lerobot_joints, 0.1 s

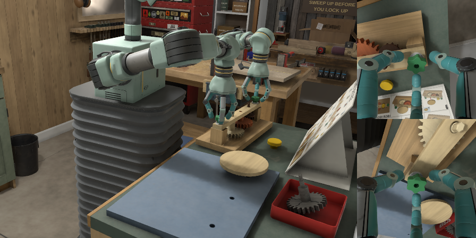R joints 113 22 -101 114 -101 96 -113, 409 -50 129, 0 0 -100, 99 -14 0, 50, tips 0 -33 147, 28 16 147, -29 17 147. L joints 99 49 -85 107 -123 123 115, 470 254 131, 0 0 -100, -14 99 0, 49, tips 0 33 146, 28 -17 146, -28 -16 147. Torso joints 331. Base. Camera 732 -1208 565, -36 86 -35, 92 40 4
{"right_j1.pos": 112.8, "right_j2.pos": 21.9, "right_j3.pos": -100.8, "right_j4.pos": 113.7, "right_j5.pos": -100.7, "right_j6.pos": 95.9, "right_j7.pos": -112.7, "right_grip.pos": 35, "right_thumb_x.pos": 0.0, "right_thumb_y.pos": -33.1, "right_thumb_z.pos": 146.6, "right_index_x.pos": 28.2, "right_index_y.pos": 16.4, "right_index_z.pos": 146.7, "right_middle_x.pos": -28.7, "right_middle_y.pos": 16.7, "right_middle_z.pos": 146.7, "left_j1.pos": 99.4, "left_j2.pos": 49.1, "left_j3.pos": -85.4, "left_j4.pos": 107.3, "left_j5.pos": -123.4, "left_j6.pos": 122.8, "left_j7.pos": 115.0, "left_grip.pos": 35, "left_thumb_x.pos": 0.0, "left_thumb_y.pos": 33.0, "left_thumb_z.pos": 146.2, "left_index_x.pos": 28.2, "left_index_y.pos": -16.6, "left_index_z.pos": 146.1, "left_middle_x.pos": -28.1, "left_middle_y.pos": -16.0, "left_middle_z.pos": 146.6, "t1.pos": 331.1, "forward.pos": 0.0, "left.pos": 0.0, "turn_left.pos": 0.0}

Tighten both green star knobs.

{"right_j1.pos": 113.7, "right_j2.pos": 21.8, "right_j3.pos": -101.9, "right_j4.pos": 113.5, "right_j5.pos": -99.6, "right_j6.pos": 94.6, "right_j7.pos": -133.6, "right_grip.pos": 35, "right_thumb_x.pos": 0.0, "right_thumb_y.pos": -33.8, "right_thumb_z.pos": 146.9, "right_index_x.pos": 28.1, "right_index_y.pos": 16.3, "right_index_z.pos": 147.0, "right_middle_x.pos": -29.0, "right_middle_y.pos": 16.9, "right_middle_z.pos": 146.8, "left_j1.pos": 97.2, "left_j2.pos": 48.9, "left_j3.pos": -82.4, "left_j4.pos": 107.4, "left_j5.pos": -125.9, "left_j6.pos": 125.5, "left_j7.pos": 134.7, "left_grip.pos": 35, "left_thumb_x.pos": 0.0, "left_thumb_y.pos": 32.9, "left_thumb_z.pos": 146.5, "left_index_x.pos": 27.7, "left_index_y.pos": -16.0, "left_index_z.pos": 146.3, "left_middle_x.pos": -28.9, "left_middle_y.pos": -16.0, "left_middle_z.pos": 146.8, "t1.pos": 331.1, "forward.pos": -0.2, "left.pos": 0.1, "turn_left.pos": 0.0}
